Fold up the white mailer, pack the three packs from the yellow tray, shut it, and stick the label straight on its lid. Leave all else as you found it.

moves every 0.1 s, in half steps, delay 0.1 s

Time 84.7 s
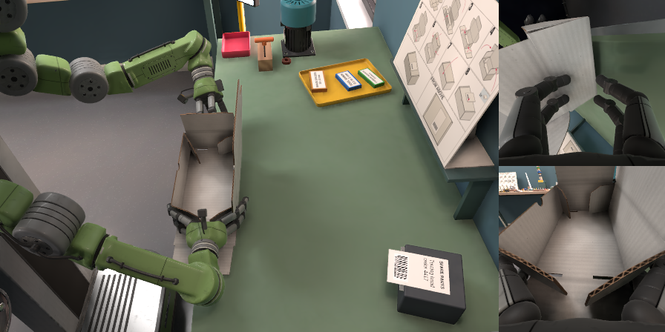C546 R458698400496524597600500504126t517404631i518592635m482583640r482409635e394646353 L462682455523560423525572564036t518528647i518476644m482472646r482528647e378645471

Li500465503
hold
hold
hold
hold
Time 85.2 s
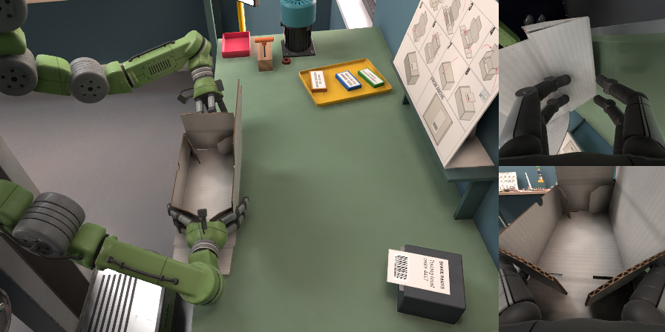C546 R458698400496524597600500504126t517404631i518592634m482583640r482409635e394646353 L462682455523560423525572564036t518528647i518476644m482472646r482528647e378645471

hold
L499510485
L501514487
L499518491
L499522497
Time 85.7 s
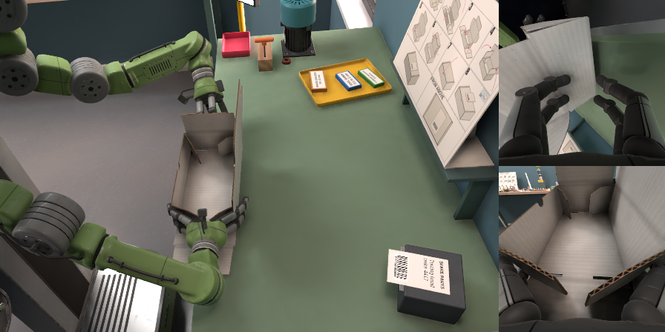C546 R458698401496524597600500504126t518404631i518592635m482583640r482409635e394646353 L463683456523560423525572564037t518528647i518475645m482472646r482528647e378645471

L499522504i500466503
L501522509i500468503
L504520519499498502500
L508518531497502503500i500472502
Ri500494504r500506504 L512514543492506503500i500477500
